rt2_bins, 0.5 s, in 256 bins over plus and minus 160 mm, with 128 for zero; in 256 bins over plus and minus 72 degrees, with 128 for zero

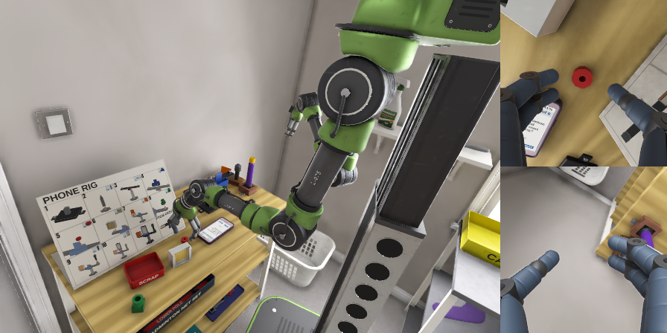R 362 -496 340, 30 -23 -93, -25 92 -31, 53, tips 0 -36 145, 12 34 146, -12 34 146. L 533 140 47, 0 0 -100, 99 14 0, 53, tips 0 36 146, 12 -35 146, -12 -35 146. Base. Camera 70 772 776, 31 -83 -47, -90 -41 13

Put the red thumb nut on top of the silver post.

0 128 128 128 128 128 128 148 128 128 128 128 128 128 128 128 128 128 127 108 128 127 128 206 128 115 128 128 140 128 128 140 128 128 128 128
